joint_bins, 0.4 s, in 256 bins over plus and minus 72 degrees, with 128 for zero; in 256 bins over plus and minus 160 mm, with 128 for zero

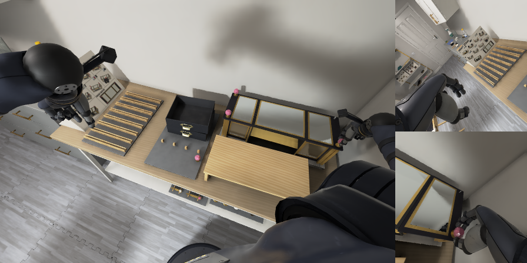R joints -33 51 44 73 43 -54 28, 248 -777 205, -4 6 -100, 45 -89 -7, 20, tips 14 28 124, 24 63 125, 5 63 125, -10 43 56, -22 41 51. L joints 99 28 -92 110 63 -103 107, 530 102 475, 0 0 -100, -87 -50 0, 29, tips 15 -25 124, 24 -68 125, 7 -69 125, -10 -40 66, -21 -39 60. Torso joints 922. Base. Head -25 52. Camera 117 -31 827, 56 -26 -79, -43 -90 0

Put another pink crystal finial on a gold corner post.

160 128 113 119 88 83 203 14 128 128 128 128 128 128 128 128 128 128 128 128 128 128 128 128 128 128 128 128 128 128 77 128 128 128 128 128 128 128 128 128 128 128 128 128 128 128 128 128 128 128 128 128
